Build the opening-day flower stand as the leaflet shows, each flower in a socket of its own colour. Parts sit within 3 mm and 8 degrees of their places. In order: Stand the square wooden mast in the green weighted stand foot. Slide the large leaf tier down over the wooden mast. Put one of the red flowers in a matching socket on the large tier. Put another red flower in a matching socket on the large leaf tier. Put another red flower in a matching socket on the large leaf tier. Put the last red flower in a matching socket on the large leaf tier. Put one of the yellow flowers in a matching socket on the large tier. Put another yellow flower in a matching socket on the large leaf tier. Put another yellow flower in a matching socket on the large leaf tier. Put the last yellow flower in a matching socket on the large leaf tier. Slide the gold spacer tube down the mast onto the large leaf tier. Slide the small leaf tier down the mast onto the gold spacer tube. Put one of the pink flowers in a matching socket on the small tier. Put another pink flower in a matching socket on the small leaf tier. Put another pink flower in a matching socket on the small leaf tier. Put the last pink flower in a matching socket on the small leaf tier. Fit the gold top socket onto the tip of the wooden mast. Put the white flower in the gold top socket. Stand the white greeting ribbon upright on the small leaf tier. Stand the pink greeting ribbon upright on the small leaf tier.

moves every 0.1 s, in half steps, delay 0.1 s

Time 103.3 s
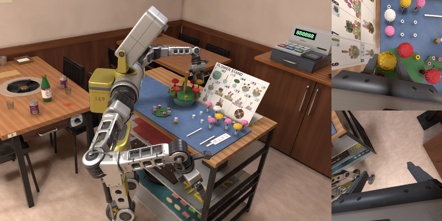C530 R540693456538591519546500411110e452666453 L573705710522591464415500448048e493653705

hold
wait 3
L500502500
L500504500
L500506500
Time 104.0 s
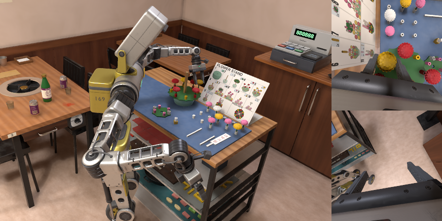C530 R540693456538591519546500411110e452666453 L574705709522591464415500448048e493653705

L502506500
L502508500
L500510500
L498512500
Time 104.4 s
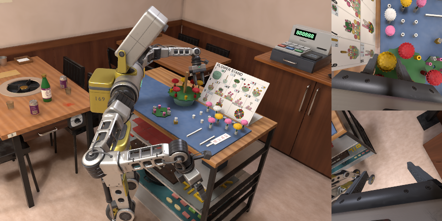C530 R540693456538591519546500411110e452666453 L574706709522591464415500448048e494654705

L500512500
L500516500502500498500
L500522500
L500522500500500500500
